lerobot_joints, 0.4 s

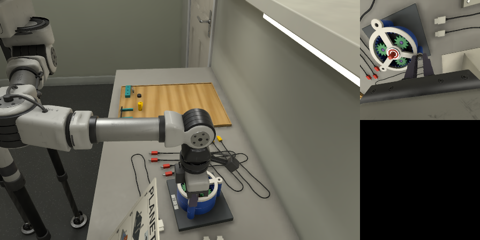R joints 83 93 -93 83 -87 87 -1, 678 -393 93, 0 -1 -100, 1 -100 1, 15. Torso joints 635. Base. Camera 587 -802 641, 11 80 -59, 99 -12 2
{"j1.pos": 83.1, "j2.pos": 92.8, "j3.pos": -93.0, "j4.pos": 82.6, "j5.pos": -87.4, "j6.pos": 87.2, "j7.pos": -0.9, "grip.pos": 13, "t1.pos": 634.7, "forward.pos": 0.0, "left.pos": 0.0, "turn_left.pos": 0.0}

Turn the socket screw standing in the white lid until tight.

{"j1.pos": 82.9, "j2.pos": 92.3, "j3.pos": -93.1, "j4.pos": 82.5, "j5.pos": -87.7, "j6.pos": 87.2, "j7.pos": 51.7, "grip.pos": 0, "t1.pos": 639.1, "forward.pos": -0.1, "left.pos": 0.0, "turn_left.pos": 0.0}
